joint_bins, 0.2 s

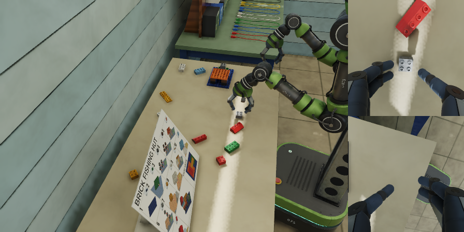R joints -7 -10 138 18 -92 157, 401 -148 863, 0 0 -100, -81 -59 0, 45, tips 0 -31 145, 12 31 146, -12 31 146. L joints -3 -15 129 -14 -77 -159, 415 231 792, 0 0 -100, 94 33 0, 45, tips 0 31 145, 12 -31 146, -12 -31 146. Torso joints 540. Base. Camera 88 1280 1724, 42 -61 -67, -84 -54 -4

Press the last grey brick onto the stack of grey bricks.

128 128 128 128 128 128 91 128 128 128 128 128 128 128 128 128 129 127 127 129 129 128 91 128 128 128 128 128 128 128 128 128 128 128 128 128
